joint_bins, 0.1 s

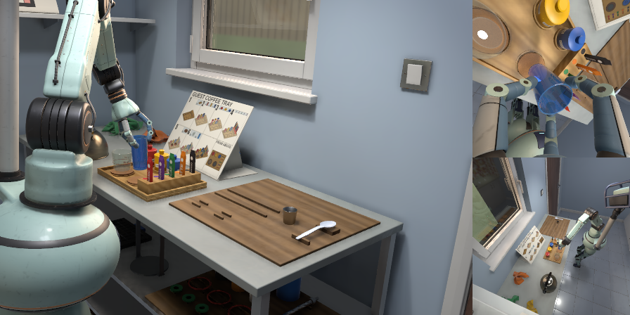R joints -53 33 99 -35 55 151, 383 337 156, 30 -31 -90, 20 -90 37, 51, tips 0 -33 146, 29 17 146, -30 16 146. Torso joints 319. Base. Camera -398 -1020 560, 64 71 -28, 75 -66 5

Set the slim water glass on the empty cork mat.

129 130 128 130 125 127 66 128 128 128 128 128 128 128 128 128 128 128 128 128
